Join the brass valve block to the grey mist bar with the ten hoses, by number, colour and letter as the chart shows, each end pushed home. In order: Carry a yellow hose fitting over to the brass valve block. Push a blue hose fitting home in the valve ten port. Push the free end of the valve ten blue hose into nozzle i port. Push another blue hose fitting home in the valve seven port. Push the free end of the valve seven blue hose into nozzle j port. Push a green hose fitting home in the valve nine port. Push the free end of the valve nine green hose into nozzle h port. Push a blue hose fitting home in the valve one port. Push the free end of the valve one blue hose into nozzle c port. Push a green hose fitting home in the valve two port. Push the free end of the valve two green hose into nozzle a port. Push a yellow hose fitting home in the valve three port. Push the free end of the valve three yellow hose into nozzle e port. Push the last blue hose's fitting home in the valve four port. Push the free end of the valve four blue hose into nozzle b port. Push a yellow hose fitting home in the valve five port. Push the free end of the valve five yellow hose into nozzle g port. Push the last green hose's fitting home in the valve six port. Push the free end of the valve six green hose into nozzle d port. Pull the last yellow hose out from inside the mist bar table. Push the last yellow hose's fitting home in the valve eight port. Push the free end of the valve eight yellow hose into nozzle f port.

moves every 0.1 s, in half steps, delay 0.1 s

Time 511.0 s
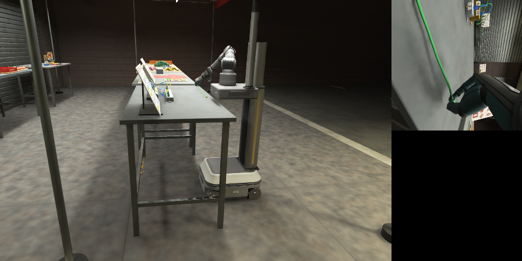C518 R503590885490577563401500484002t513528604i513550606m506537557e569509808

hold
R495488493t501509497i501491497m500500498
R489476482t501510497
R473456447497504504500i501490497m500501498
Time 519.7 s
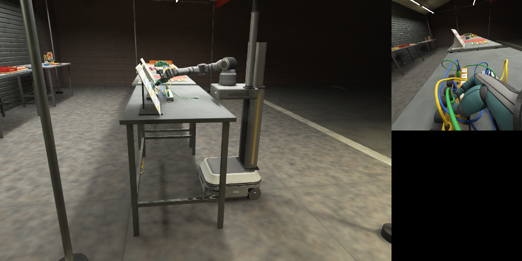C518 R413578768422563501507508599003t510527605i514547605m506538552e512544787

R498512498
R498514498
hold
R498510498
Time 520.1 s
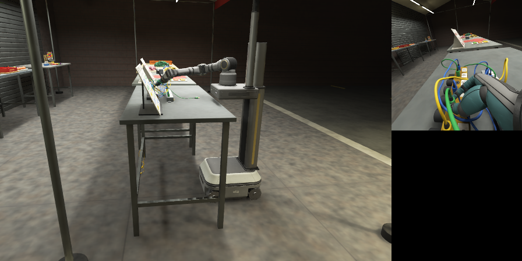C518 R413579768422563501507508599003t510527605i514547605m506538552e512545787

hold
hold
hold
R498504498i504481491m500500501
R498500500t504516495i502488495m500499502
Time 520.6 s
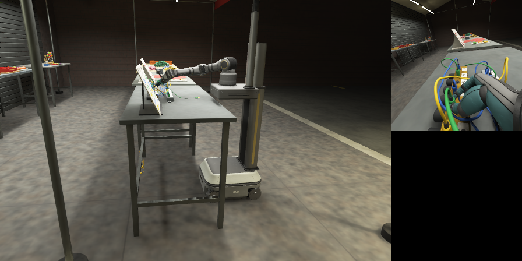C518 R413580768422563501507507599003t510527605i514547605m506538552e512545787

R498498500500500498500t503505498i500500499m500499506
R498496498503500496500t503497499i499507500m500498507
R498494498509500493500i499508500m500500507
R499488496518502491500t503496500i499507500
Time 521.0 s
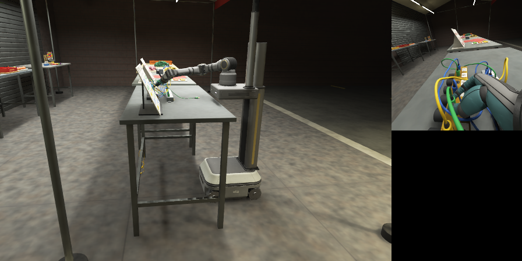C518 R413580768423563501507507599003t510527605i513549605m506537556e512544787

R499486496524502489500t501498500m500500502
R499484496526502488500i500504500m500500502
R497484495526500486500
R499484496526500486500
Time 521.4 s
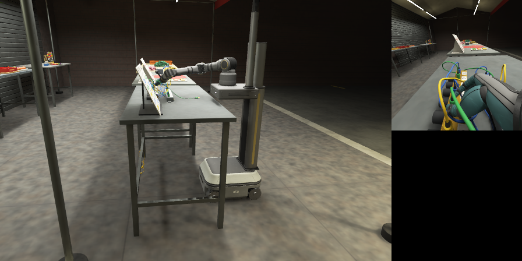C518 R413578767426567508508497600010t513524604i512556605m506536562e509542784

Ri500501501
R498492498i500500501
Ri500499501
hold
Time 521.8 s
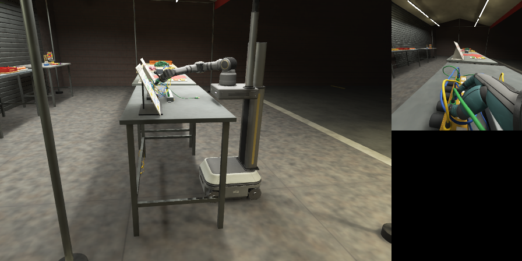C518 R413576767430570516508485599011t513524604i513557606m506536563e507540781

Ri500499500
Ri500499499
Rt499501500i500494499
R504498501t499503501i500494500
R506498503
